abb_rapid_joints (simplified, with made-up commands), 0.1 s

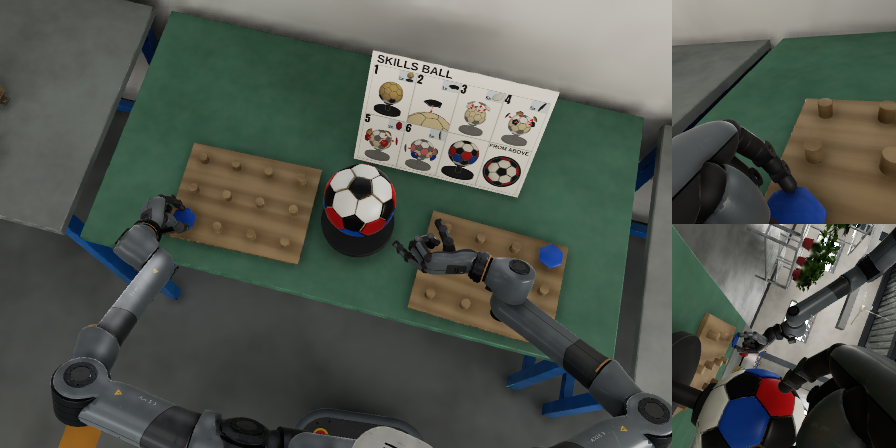R joints 43 69 -69 109 9 26 -21, 569 -47 972, 78 58 -25, -56 82 13, 60, tips 17 -6 123, 28 98 125, 6 44 75, -13 40 67. L joints 27 91 -60 93 62 -17 75, 580 509 827, 18 -37 -91, -84 -54 5, 20, tips 16 -21 124, 26 -71 125, 6 -45 64, -14 -43 56. Torso joints 631. Base. Camera 103 66 2334, 32 5 -95, 14 -99 0
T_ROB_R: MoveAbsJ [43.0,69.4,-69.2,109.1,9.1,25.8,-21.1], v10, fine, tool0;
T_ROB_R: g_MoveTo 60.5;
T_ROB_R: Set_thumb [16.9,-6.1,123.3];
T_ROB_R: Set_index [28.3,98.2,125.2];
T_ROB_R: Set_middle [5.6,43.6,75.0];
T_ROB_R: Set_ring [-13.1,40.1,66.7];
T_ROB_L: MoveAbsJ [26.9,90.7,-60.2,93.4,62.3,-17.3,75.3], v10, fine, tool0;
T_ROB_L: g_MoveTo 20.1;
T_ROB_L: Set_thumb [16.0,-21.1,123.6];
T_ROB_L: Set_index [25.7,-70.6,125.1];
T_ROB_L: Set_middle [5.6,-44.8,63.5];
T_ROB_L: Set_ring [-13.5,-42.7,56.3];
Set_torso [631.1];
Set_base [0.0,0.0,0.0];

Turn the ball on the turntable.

T_ROB_R: MoveAbsJ [41.1,69.6,-63.8,117.2,15.0,10.5,-14.5], v400, fine, tool0;
T_ROB_R: g_MoveTo 60.8;
T_ROB_R: Set_thumb [17.1,-6.5,123.3];
T_ROB_R: Set_index [28.7,98.3,125.2];
T_ROB_R: Set_middle [5.6,43.6,75.1];
T_ROB_R: Set_ring [-13.2,40.7,66.2];
T_ROB_L: MoveAbsJ [26.9,90.3,-60.3,93.1,62.1,-17.3,75.2], v30, fine, tool0;
T_ROB_L: g_MoveTo 5.4;
T_ROB_L: Set_thumb [17.0,-28.1,122.6];
T_ROB_L: Set_index [24.7,-64.6,124.1];
T_ROB_L: Set_middle [5.6,-44.8,63.4];
T_ROB_L: Set_ring [-13.5,-42.1,56.8];
